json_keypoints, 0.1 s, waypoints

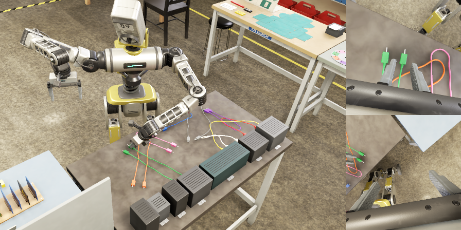R 320 -338 337, 0 0 -100, 0 -100 0, 110. L 376 -38 46, -38 -33 -86, -65 76 0, 33. Base. Camera 1575 -195 1289, -73 21 -65, 22 97 8
{"right": {"points": [320.3, -337.9, 456.9, 320.4, -272.9, 336.9, 320.2, -402.9, 336.9]}, "left": {"points": [422.1, 1.7, 149.3, 358.9, -17.5, 45.7, 393.1, -57.5, 45.6]}, "base": [0.0, 0.0, 0.000]}

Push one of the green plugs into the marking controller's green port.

{"right": {"points": [320.7, -338.2, 457.6, 320.9, -273.2, 337.6, 320.7, -403.2, 337.6]}, "left": {"points": [412.6, -5.1, 125.5, 349.4, -24.6, 21.9, 384.4, -64.9, 21.9]}}
